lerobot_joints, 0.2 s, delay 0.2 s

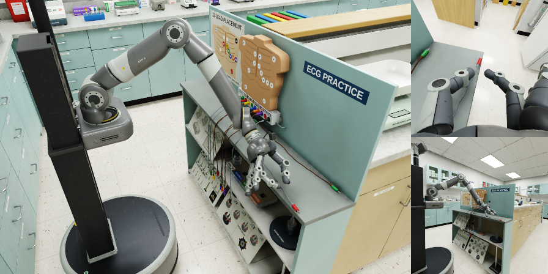R joints 17 52 -18 98 93 -41 64, 571 -527 837, 10 -86 -50, -99 -15 6, 21, tips 0 -23 176, 30 125 157, 0 21 178, -30 125 157. Torso joints 684. Base. Camera 4 -1159 1580, 33 76 -56, 91 -42 -2
{"j1.pos": 17.0, "j2.pos": 51.7, "j3.pos": -18.0, "j4.pos": 98.1, "j5.pos": 92.6, "j6.pos": -40.6, "j7.pos": 63.9, "grip.pos": 14, "thumb_x.pos": 0.0, "thumb_y.pos": -23.4, "thumb_z.pos": 175.8, "index_x.pos": 30.3, "index_y.pos": 124.9, "index_z.pos": 156.6, "middle_x.pos": 0.0, "middle_y.pos": 21.0, "middle_z.pos": 178.0, "ring_x.pos": -30.3, "ring_y.pos": 124.8, "ring_z.pos": 156.6, "t1.pos": 683.5, "forward.pos": 0.0, "left.pos": 0.0, "turn_left.pos": 0.0}

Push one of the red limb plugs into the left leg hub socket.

{"j1.pos": 19.1, "j2.pos": 54.9, "j3.pos": -18.4, "j4.pos": 94.4, "j5.pos": 90.4, "j6.pos": -38.6, "j7.pos": 64.0, "grip.pos": 1, "thumb_x.pos": 0.0, "thumb_y.pos": -13.5, "thumb_z.pos": 172.8, "index_x.pos": 30.3, "index_y.pos": 119.4, "index_z.pos": 161.9, "middle_x.pos": 0.0, "middle_y.pos": 6.3, "middle_z.pos": 172.7, "ring_x.pos": -30.3, "ring_y.pos": 118.8, "ring_z.pos": 161.5, "t1.pos": 683.5, "forward.pos": 0.0, "left.pos": 0.0, "turn_left.pos": 0.0}
